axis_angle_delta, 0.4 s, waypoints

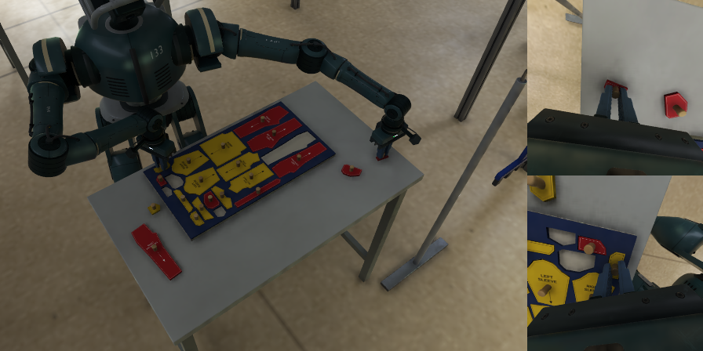R 224 -7 831, 0 -1 -100, -75 -66 1, 13. L 410 685 821, -1 0 -100, 24 -97 0, 13. Base. Camera 1199 -18 1998, -57 21 -80, 34 94 0

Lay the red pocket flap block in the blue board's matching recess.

right position: 0.0 0.0 0.0; gripper: 2.4
left position: 0.0 0.0 0.0; gripper: 0.0
base: 0.0 0.0 0.0
